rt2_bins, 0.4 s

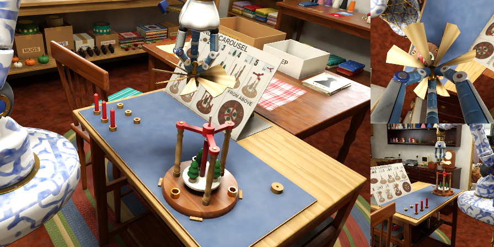R 492 -56 327, 0 1 -100, 100 1 0, 9, tips 0 -12 145, 11 6 147, -12 7 146. Base. Camera 82 -640 606, 48 70 -52, 85 -52 9

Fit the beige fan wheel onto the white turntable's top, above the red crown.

0 130 73 112 127 127 130 237 128 128 128 128 128 128 128 128 128 128 128 128
